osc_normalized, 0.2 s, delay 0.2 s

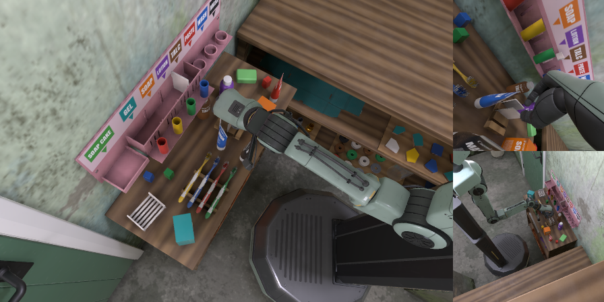R 479 -277 863, -11 -44 -89, 89 -44 11, 3, tips 20 40 148, 22 73 150, 8 53 89, -13 49 80. Camera 504 155 1654, -3 -37 -93, -99 -11 7

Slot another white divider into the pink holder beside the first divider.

[-0.008, -0.024, -0.103, -0.012, 0.006, -0.002, 0.94, 0.000, 0.000, 0.000, 0.000, 0.000, 0.000, 0.000, 0.000, 0.000, 0.000, 0.000, 0.000]
